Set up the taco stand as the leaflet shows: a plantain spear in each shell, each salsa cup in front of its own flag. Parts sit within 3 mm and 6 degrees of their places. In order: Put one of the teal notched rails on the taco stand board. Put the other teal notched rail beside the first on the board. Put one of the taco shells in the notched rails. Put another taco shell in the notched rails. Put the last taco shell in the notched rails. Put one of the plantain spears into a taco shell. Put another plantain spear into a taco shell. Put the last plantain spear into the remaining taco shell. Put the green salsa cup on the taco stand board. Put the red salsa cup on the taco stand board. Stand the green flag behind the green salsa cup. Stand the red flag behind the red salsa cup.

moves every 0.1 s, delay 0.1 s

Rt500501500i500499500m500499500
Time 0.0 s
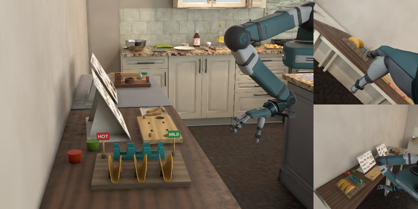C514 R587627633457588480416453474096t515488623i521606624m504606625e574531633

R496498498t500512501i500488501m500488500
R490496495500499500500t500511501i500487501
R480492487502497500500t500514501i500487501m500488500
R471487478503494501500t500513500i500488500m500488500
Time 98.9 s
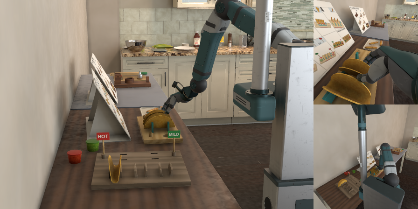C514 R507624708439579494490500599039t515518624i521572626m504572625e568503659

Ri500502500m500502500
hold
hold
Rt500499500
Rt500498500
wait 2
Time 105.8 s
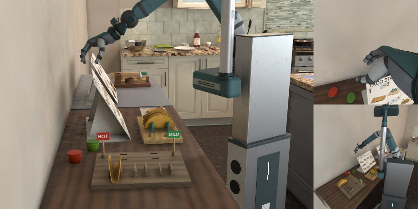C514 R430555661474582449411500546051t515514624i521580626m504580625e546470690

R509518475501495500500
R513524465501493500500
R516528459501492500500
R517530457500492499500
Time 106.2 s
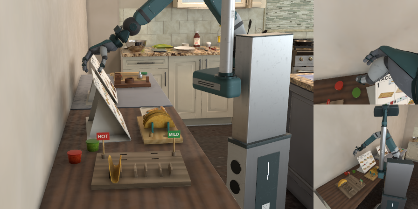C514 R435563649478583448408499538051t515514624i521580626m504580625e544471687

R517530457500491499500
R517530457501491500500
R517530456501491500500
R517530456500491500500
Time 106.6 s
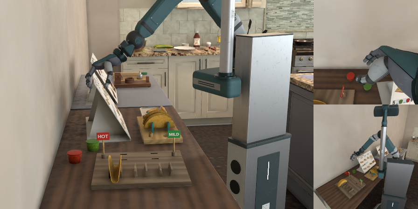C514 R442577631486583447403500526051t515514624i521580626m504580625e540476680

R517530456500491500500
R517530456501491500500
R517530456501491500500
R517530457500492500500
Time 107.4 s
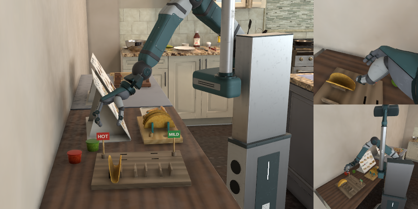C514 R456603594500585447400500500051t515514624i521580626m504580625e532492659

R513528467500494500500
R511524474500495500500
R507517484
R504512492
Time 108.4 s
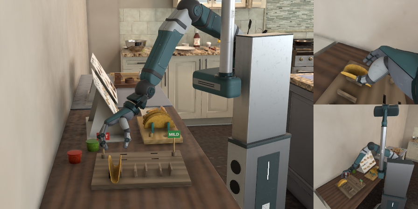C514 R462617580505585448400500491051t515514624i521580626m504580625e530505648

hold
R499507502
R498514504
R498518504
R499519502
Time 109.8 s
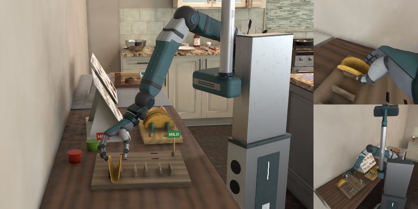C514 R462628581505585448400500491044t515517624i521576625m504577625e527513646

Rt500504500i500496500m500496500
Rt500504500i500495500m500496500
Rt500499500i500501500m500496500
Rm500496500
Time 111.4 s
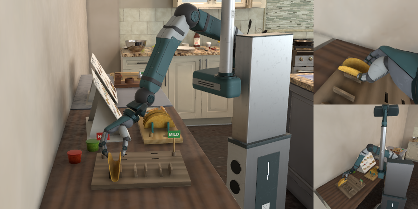C514 R461624581505585448400500491036t515521625i521573626m504571625e527511647

R496464509500501500500
R492458516500503500500
R489458525500505500500
R486462532500506500500
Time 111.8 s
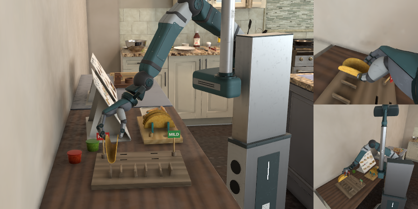C514 R459608586503585448400500495036t515521625i521573626m504571625e531499652

R483465535500507499500
R481468537500507499500
R481470540500507500500
R481471541500508500500
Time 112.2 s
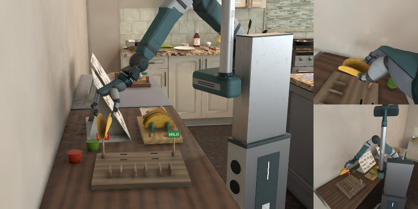C514 R451593602497585447400500505036t515521625i521573626m504571625e534488662

R480471541500508500500
R480472542501508499500t499503499i501497499
R480473542501508499500
R479473543500508500500
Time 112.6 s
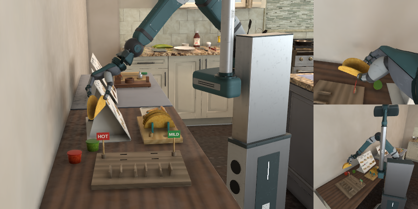C514 R443581619492585448401501517036t514521624i521572626m504571625e536481672

R479474543500508500500
R479474543500508500500
R480474543500508500500
R480474543500508500500
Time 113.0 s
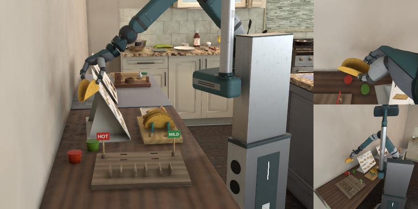C514 R433570637485585449404501529036t514521624i522572625m504571625e538477680

R480475543500508500500
R480476541500508500500
R483480536500507500500
R486483530500505500500t502503500
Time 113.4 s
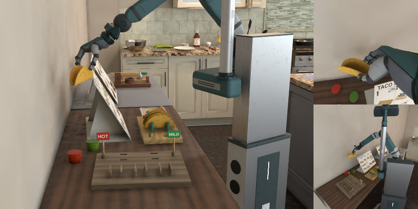C514 R425559654480585451408501540036t514521624i522572625m504571625e539475687

R490488521500504500500
R494493513
R497497507
R500499503
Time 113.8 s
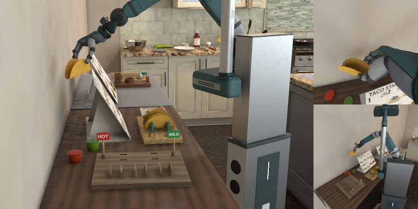C514 R421555662478585452410501545036t515521624i522572625m504571625e539474689

R501500501500500500500
hold
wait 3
B496500498
B486500493
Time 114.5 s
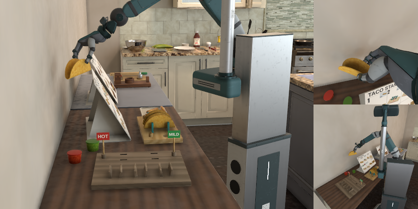C514 R421555662478585452411501545036t515521624i522572625m504571625e539474690

B471500485
B457501475
R502498498 B447502469
B443502468
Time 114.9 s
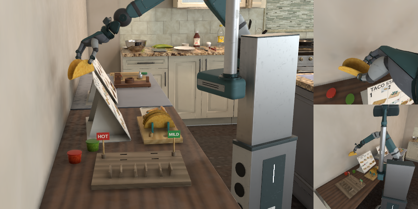C514 R426555659476585453412502548036t515521624i522572625m504571625e545474682

B443502470
B447502472
B456501477
B469501485
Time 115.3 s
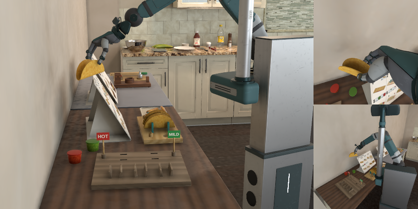C514 R437554654472585456417501556036t515521624i522572625m504571625e557474666

R499501502 B484501492
B491501494
B484501487
B469501474
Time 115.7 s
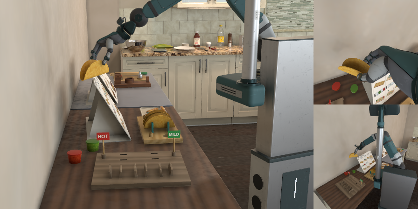C514 R441555652470585457419501559036t515521624i522572625m504571625e562474659

R503498496 B456502463
B447503455
B442503450
R499500502 B442503451
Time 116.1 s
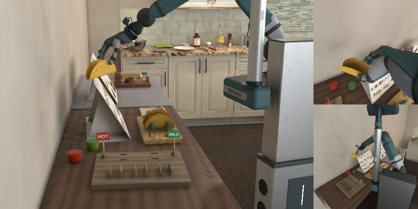C514 R449555654466585460426501567036t515521624i522572625m504571625e570474649

B447503454
B455502462
B467501473
R499501501 B482501485
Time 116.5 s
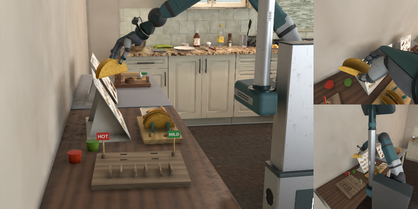C514 R459554656460585466436501577036t515521624i522572625m504571625e578474634

hold
hold
R500500501
hold
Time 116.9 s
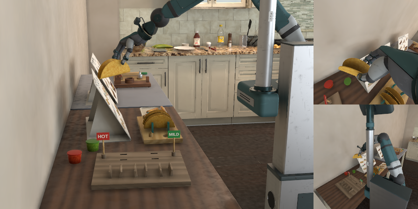C514 R460555656460585466438501578036t515521624i522572625m504571625e579474631

hold
hold
hold
R504503505500501500500 B500500500
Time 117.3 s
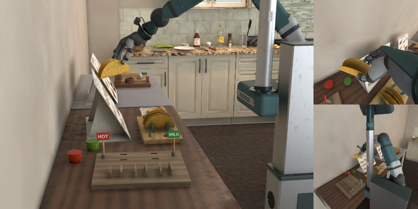C514 R461555656460585466438501578036t515521624i522572625m504571625e579474631

R509508512500503501500
R516514523500505501500
R522519532500507501500
R525523537499508501500
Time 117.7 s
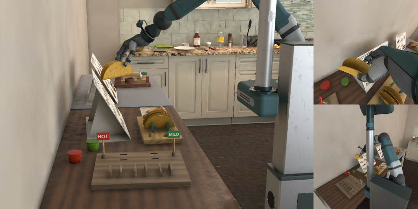C514 R464558661458585468441501581036t515521624i522572625m504571625e580474632

R526525539499509501500
R527525540500509501500
R527525540500509502500
R527526540500509502500
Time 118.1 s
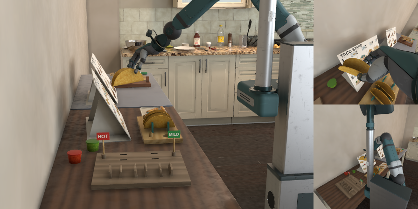C514 R475568677452584473452501587036t515521624i522572625m504571625e581475638

R527527540500509501500
R527527540500509501500
R527527539500509501500
R527528539500509501500
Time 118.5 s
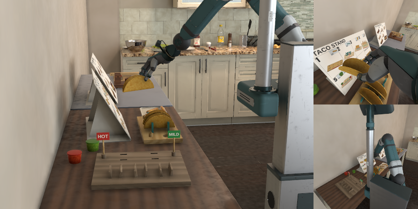C514 R485580694447582479464500593036t515521624i522572625m504571625e581478645

R526529539500509502500
R525531537500509502500
R525532536500508501500
R523535533501507501500
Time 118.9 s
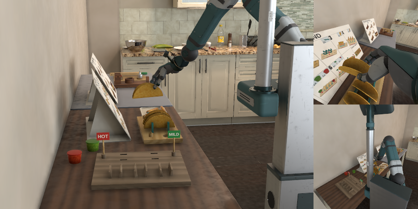C514 R496593710443581486477500597036t515521624i522572625m504571625e579484655

R520537529501507501500
R515535521500505501500
R510531513500503501500
R505522506
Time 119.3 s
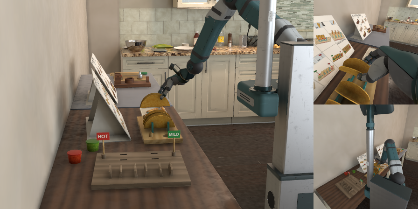C514 R504608722441580492486500599036t515521624i522572625m504571625e577494665

R503514503
R502506502500500500500
hold
R501500500500500500500
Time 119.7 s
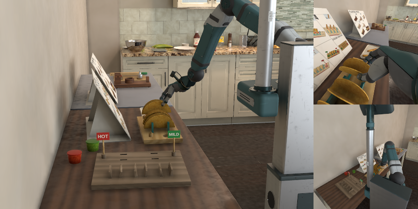C514 R505615724441580493487499599036t515521624i522572625m504571625e575499668

hold
hold
hold
R500499500
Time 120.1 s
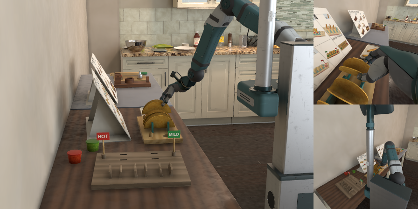C514 R505615724441580493487499599036t515521624i522572625m504571625e575499668

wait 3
R499504499
R499509498
R499512499
R500513500
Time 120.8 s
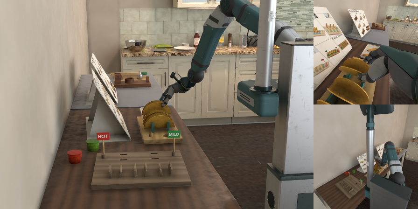C514 R505617723441580493487499599036t515521624i522572625m504571625e574501668

R500512500
R500510500
R500508500
R500506500
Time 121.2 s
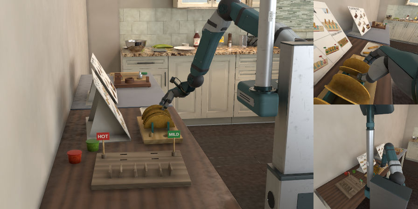C514 R504622723441580493487499599036t515521624i522572625m504571625e572505670

hold
hold
R501500500
hold
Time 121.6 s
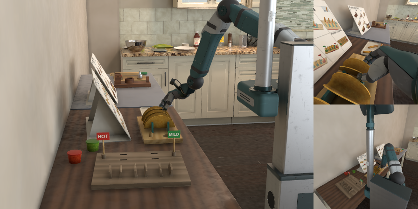C514 R504624723441580493487499599036t515521624i522572625m504571625e572506670

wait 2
Rt500502500i499499500
Rt499500500i500499500
Rt500498500i500502500m500502500
Rt500497500i501503500m500504500
Ri500503500
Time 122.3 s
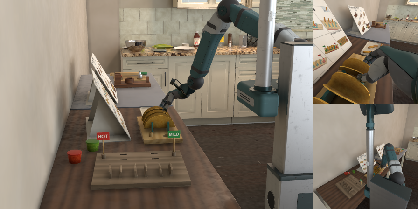C514 R505624723441580493487499599038t515519625i522573625m504572625e572506670

Rm500503500
hold
hold
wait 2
R500493500
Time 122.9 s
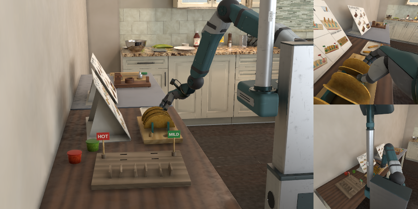C514 R505624723441580493487499599043t515518624i522575625m504576625e572506670

R500485500
R502481498
R505480496t500495500i500505500m501505500
R513486491t500483500i500517500m501517500
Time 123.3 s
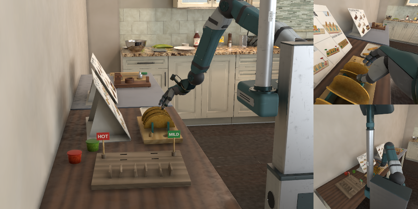C514 R505617723440580493487499599043t515518625i522576625m504576625e574502669

R519493487t500473499i500528499m500525501
R517498488499500499500t500476499i500525499m500525500
R511500492499500499500t500484498m500516499
R505500496
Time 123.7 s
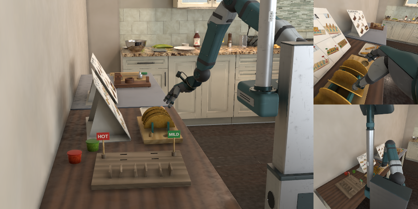C514 R512615718441581493488500599096t515491624i522605625m504602626e577496667

hold
R500500499
hold
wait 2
B502500500
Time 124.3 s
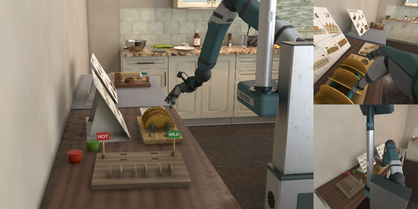C514 R513615718441581493488500599096t515488623i522605625m504606625e577495666

B509500500
B520500500
B531500500
B540500499
